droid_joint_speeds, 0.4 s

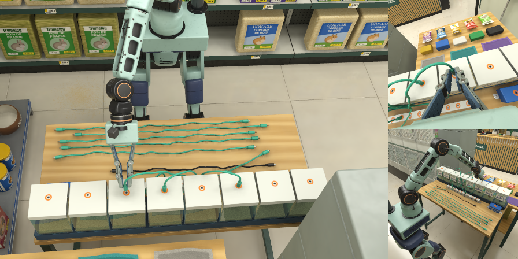R joints 17 37 -1 89 52 17 -64, 749 -169 1040, 71 1 -71, 1 -100 0, 12. Torso joints 373. Camera 1407 -89 2280, -56 10 -82, 9 99 6

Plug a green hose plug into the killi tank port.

[0.06, 0.07, 0.10, 0.02, 0.05, -0.10, -0.09, 1.00, 0.000]
